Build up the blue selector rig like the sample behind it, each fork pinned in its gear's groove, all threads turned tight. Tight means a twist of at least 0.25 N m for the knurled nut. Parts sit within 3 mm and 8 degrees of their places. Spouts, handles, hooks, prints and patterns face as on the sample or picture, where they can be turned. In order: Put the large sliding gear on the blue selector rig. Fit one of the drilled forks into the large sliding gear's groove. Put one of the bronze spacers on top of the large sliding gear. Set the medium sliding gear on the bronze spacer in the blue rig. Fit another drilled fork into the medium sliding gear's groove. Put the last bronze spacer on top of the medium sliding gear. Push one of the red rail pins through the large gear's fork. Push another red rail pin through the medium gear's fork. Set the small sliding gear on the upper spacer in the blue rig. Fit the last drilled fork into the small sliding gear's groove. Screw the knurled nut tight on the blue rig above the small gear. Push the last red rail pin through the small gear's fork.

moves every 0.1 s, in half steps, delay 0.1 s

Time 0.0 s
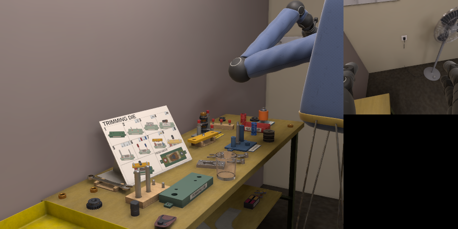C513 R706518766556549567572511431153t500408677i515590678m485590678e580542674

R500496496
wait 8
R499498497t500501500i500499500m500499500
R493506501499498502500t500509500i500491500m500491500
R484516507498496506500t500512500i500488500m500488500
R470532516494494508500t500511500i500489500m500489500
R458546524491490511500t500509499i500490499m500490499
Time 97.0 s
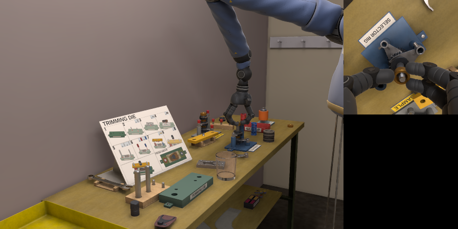C513 R581615697491600503403492475018t500479657i515517659m485520660e543453632

R503508499
R503494499
hold
hold
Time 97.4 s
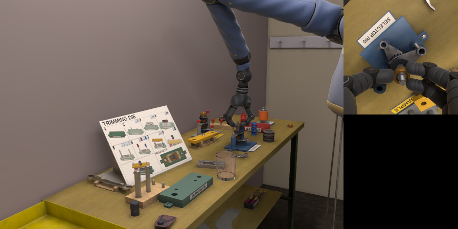C513 R581616697491600503403492475018t500479657i515517660m485520660e542453632

hold
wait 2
R504496502
R504494502
R504492502
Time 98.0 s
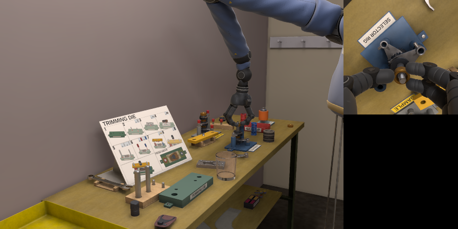C513 R581616697491600503403492475018t500479657i515517660m485520660e542453632

R502490501503500499500
R502490501
R502490501
R502490501
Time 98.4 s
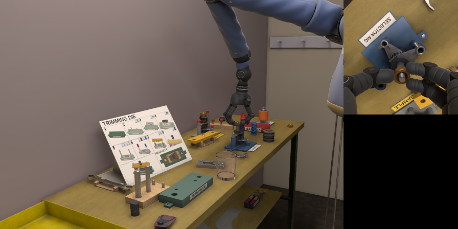C513 R581615697491600504403493475018t500479657i515517660m485520660e543452630

hold
hold
R503498499502500501500
R503502499
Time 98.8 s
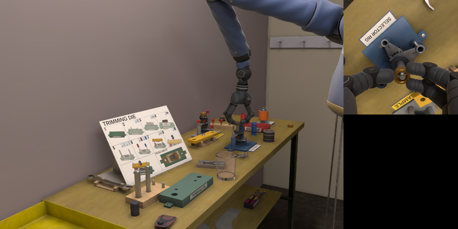C513 R581614697491600504403493475018t500479657i515517660m485520660e543452629

R503504499
R503504499
R502504501
R502508501
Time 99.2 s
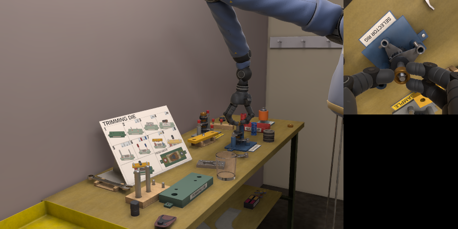C513 R581615697491599505403492475018t500479657i515517659m485520660e542453629

R502508501
R503492499
hold
hold
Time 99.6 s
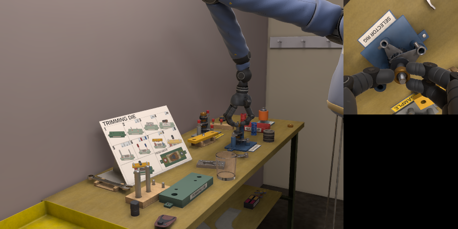C513 R581615697491599505403492475018t500479658i515517660m485520660e542453629

hold
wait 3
R504496502
R504494502
R502492501502500501500
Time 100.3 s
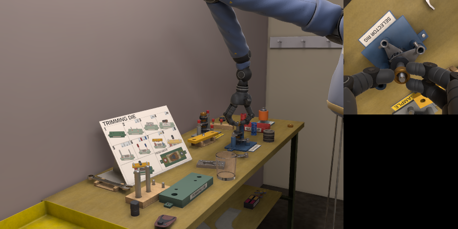C513 R581615697491599505403492475018t500479657i515518660m485520660e542453629

R502490501
R502490501504500502500
hold
R503500497
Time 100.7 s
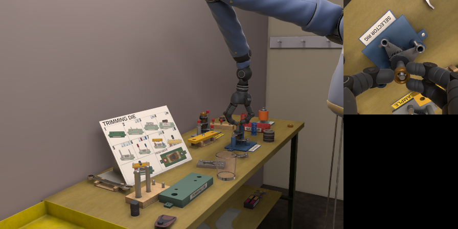C513 R581614698490599507403492475018t500479657i515517660m485520660e542452628

R503504497
R503504499
R503496499
hold
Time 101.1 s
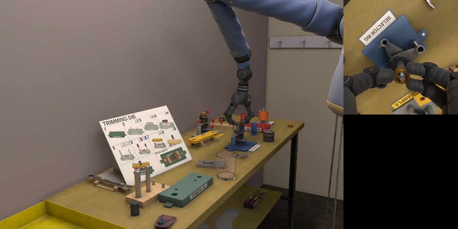C513 R581614697490599507403492475018t500479657i515517659m485520660e542453628

hold
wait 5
R501496498
R501498498
R501500498
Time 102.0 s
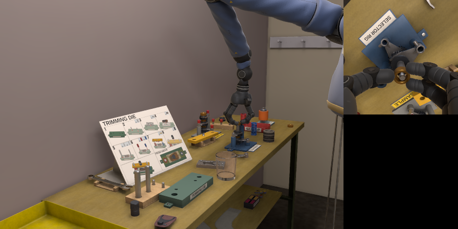C513 R581614697490599507403492475018t500479657i515517659m485520660e542453627

R503502497
R503504499t500506498i500494498m500493496
R503506499
R502504501
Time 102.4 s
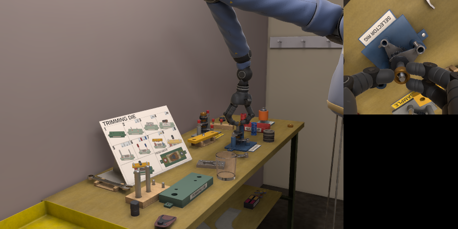C513 R581615697490599507403492475018t500479658i515517660m485520660e542454628

R502504501
R503506499
R503510499
R502510501
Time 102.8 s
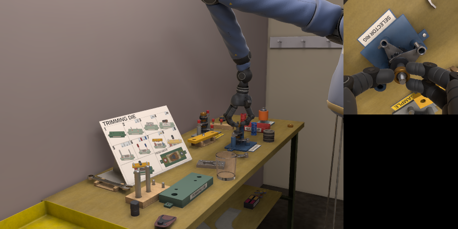C513 R581617697490599507403492475018t500479658i515517660m485520660e541456628

R502508501
R502508501
R502508501
R502508501
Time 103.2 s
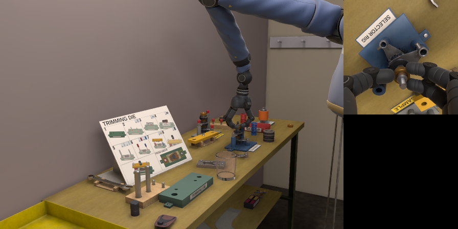C513 R581619697490599507403492475018t500479658i515517660m485520660e541458629

R503508499
R503510499
R502510501
R502508501
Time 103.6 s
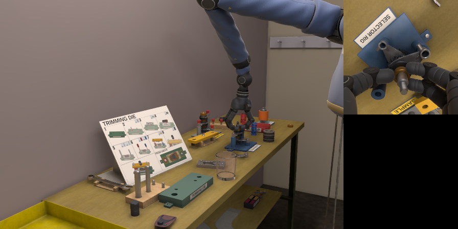C513 R581622697490599507403492475018t500479658i515517660m485520660e540461629

R503496499
hold
hold
hold
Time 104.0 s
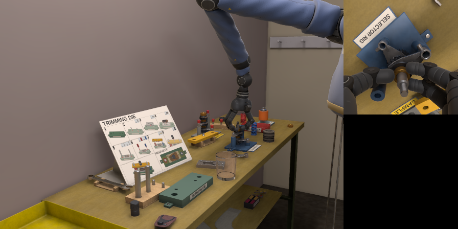C513 R581622697490599507403492475018t500479658i515517660m485520660e540461629

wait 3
Rt500504498i500496498m500495497
Rt500501499i500499499m500498499
Rt500499500i500501500m500501500
Rt500498500i500502500m500502500
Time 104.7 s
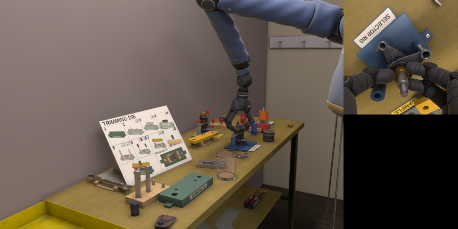C513 R581622697490599507403492475019t500478658i515518660m485521660e540461629

Rt500497500i500503500m500503500
Ri500503500
Rt500498500
hold
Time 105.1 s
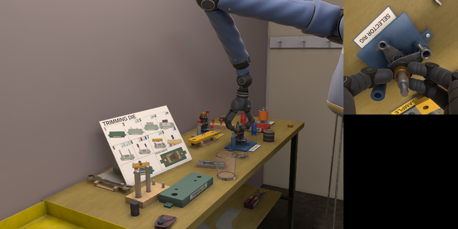C513 R581622697490599507403492475025t500475658i515521660m485523660e540461629

R501494498t500497500i500505500m500503500
R501482498t500498501i500505500
R502464501t500498501
R505438509503498503500
R507420525509496510500t500502500i500499500
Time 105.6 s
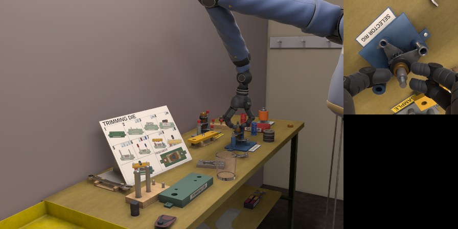C513 R581615698489599508404492474031t500473658i515526660m485526660e542454628

R508420553522488520500t500504499i500498499m500498499
R511430584539478527500t500503500i500497500m500496500e512474544
R515448610552470526500t500503499i500498499m500498499e502510564
R516468623557468519500t500505499i500496499m500496499e496540578
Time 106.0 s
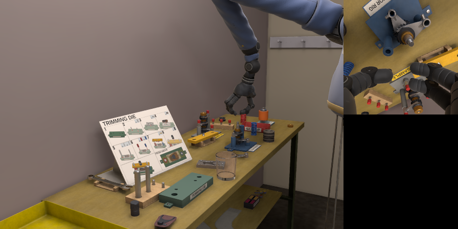C513 R582600715471592528411485458025t500476658i515523660m485524660e545447637

R514486633552466506500t500498500i500500501m500500501
R515498638541466491500t500501500i500498500m500498500
R511506641523464475500t500498501i500501501m500500501
R512516639507464466500
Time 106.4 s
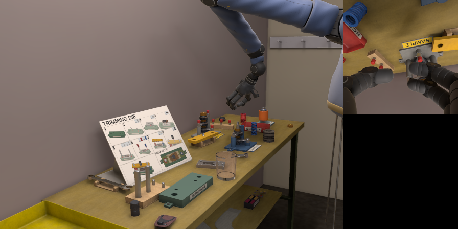C513 R585599745466583544425504434023t500477658i515522660m485522660e545457654

R511528636493466465500t500499501
R511542630486468466500e522552609
R510552608486476477500e525558603
R508556579488486487500
